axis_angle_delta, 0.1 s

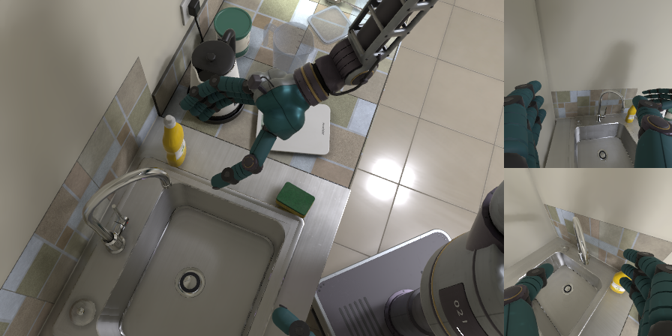R 569 -561 1251, 88 -5 -48, -10 -99 -7, 158, tips 0 -96 232, 37 91 234, 0 91 234, -37 91 234. L 687 -74 1451, 60 -80 -7, -80 -60 2, 202, tips 0 120 232, 37 -117 234, 0 -117 234, -37 -117 234. Camera 682 -131 2204, -17 -33 -93, -92 39 3

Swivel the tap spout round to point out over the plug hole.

right position: 2.8 3.1 -3.6; rotation: -0.21 0.90 0.37 9.5; gripper: 15.2; thumb: 0.0 0.2 -0.1; index: 0.0 -0.1 0.0; middle: 0.0 -0.1 0.0; ring: 0.0 -0.1 0.0
left position: 0.0 0.0 0.0; rotation: -0.61 -0.44 -0.67 0.1
